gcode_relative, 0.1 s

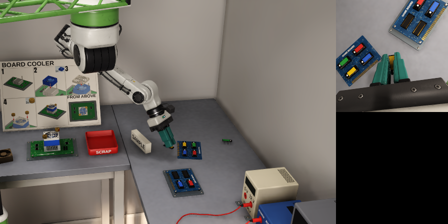R 685 61 85, 19 -49 -85, -93 -36 0, 13. Base. Camera -331 -1225 1047, 55 71 -45, 80 -59 5

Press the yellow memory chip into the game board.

G91 G1 X-6.0 Y-12.2 Z-0.3 A0.0 B0.0 C-3.9 S0.0
